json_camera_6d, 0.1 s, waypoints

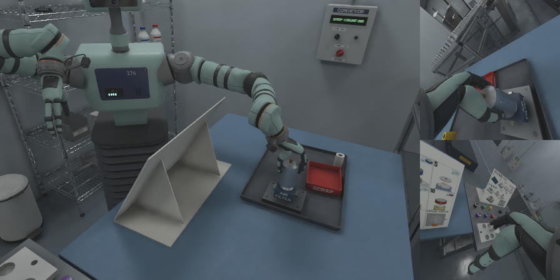R -378 -48 704, -2 86 50, 19 50 -85, 81, tips 13 -10 103, 18 89 104, 3 89 105. L 240 89 824, -2 86 50, -99 6 -13, 43, tips 12 -11 104, 20 -66 105, 5 -66 106. Base. Camera 1454, 2 -86 -50
{"right": {"position": [-0.378, -0.048, 0.704], "rotation": [0.982, -0.075, 0.175, 0.189, 0.499, -0.846], "gripper": 0.081, "thumb": [0.013, -0.010, 0.103], "index": [0.018, 0.089, 0.104], "middle": [0.003, 0.089, 0.105]}, "left": {"position": [0.240, 0.089, 0.824], "rotation": [0.144, 0.499, -0.854, -0.989, 0.056, -0.135], "gripper": 0.043, "thumb": [0.012, -0.011, 0.104], "index": [0.020, -0.066, 0.105], "middle": [0.005, -0.066, 0.106]}, "base": [0.000, 0.000, 0.000]}

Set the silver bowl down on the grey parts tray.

{"right": {"position": [-0.379, -0.047, 0.704], "rotation": [0.982, -0.075, 0.175, 0.189, 0.499, -0.846], "gripper": 0.081, "thumb": [0.013, -0.010, 0.103], "index": [0.018, 0.089, 0.104], "middle": [0.003, 0.089, 0.105]}, "left": {"position": [0.240, 0.075, 0.815], "rotation": [0.135, 0.500, -0.856, -0.991, 0.050, -0.127], "gripper": 0.028, "thumb": [0.013, -0.030, 0.101], "index": [0.019, -0.056, 0.103], "middle": [0.005, -0.055, 0.103]}, "base": [0.000, 0.000, 0.000]}
